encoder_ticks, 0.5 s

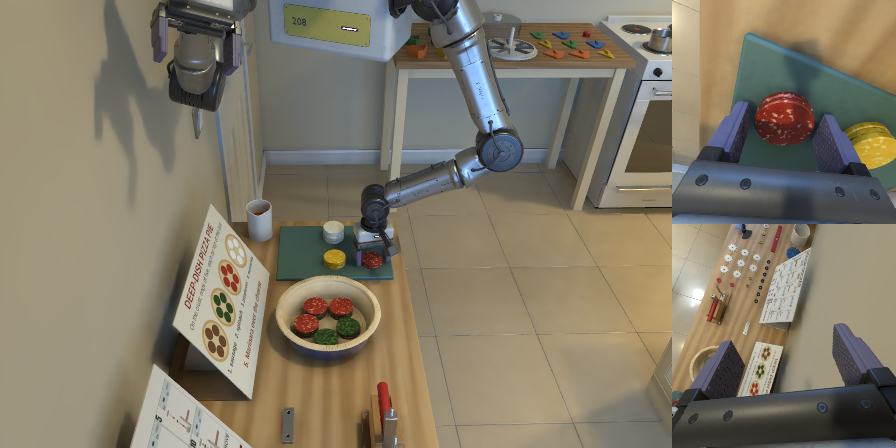R joints 63 -11 -21 95 16 -110 -18, 609 22 727, 64 31 -70, 69 -63 35, 94. L joints -3 33 -71 96 9 -64 105, 136 155 34, 0 0 -100, 58 -81 0, 69. Torso joints 748. Base. Camera 1296 525 1044, -74 -30 -60, -39 92 1
2770,1922,1803,3125,2228,793,1845,94,2019,2428,1243,3146,2149,1319,3247,69,748,0,0,2048

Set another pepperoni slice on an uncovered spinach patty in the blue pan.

2770,1921,1803,3125,2228,793,1845,94,2020,2428,1244,3143,2150,1321,3246,55,748,0,0,2048
